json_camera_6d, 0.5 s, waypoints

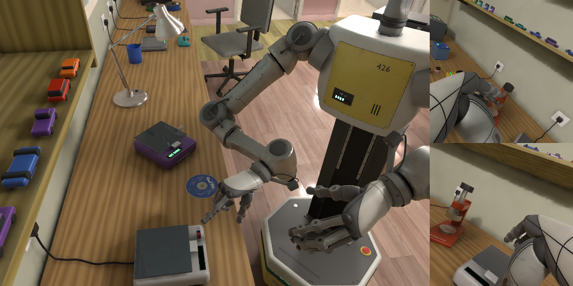R 25 205 851, -38 89 26, -80 -17 -58, 74, tips 9 -10 133, 16 113 134, 7 47 80, -11 44 71. L 173 129 616, -80 12 59, 41 -60 69, 104, tips 9 10 133, 25 -112 135, 7 -113 135, -11 -113 131. Camera 1600, 1 -78 -63
{"right": {"position": [0.025, 0.205, 0.851], "rotation": [0.470, 0.422, -0.775, -0.799, -0.170, -0.577], "gripper": 0.074, "thumb": [0.009, -0.010, 0.133], "index": [0.016, 0.113, 0.134], "middle": [0.007, 0.047, 0.080], "ring": [-0.011, 0.044, 0.071]}, "left": {"position": [0.173, 0.129, 0.616], "rotation": [-0.439, -0.789, -0.429, 0.411, -0.601, 0.685], "gripper": 0.104, "thumb": [0.009, 0.010, 0.133], "index": [0.025, -0.112, 0.135], "middle": [0.007, -0.113, 0.135], "ring": [-0.011, -0.113, 0.131]}}

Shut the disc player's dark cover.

{"done": true}
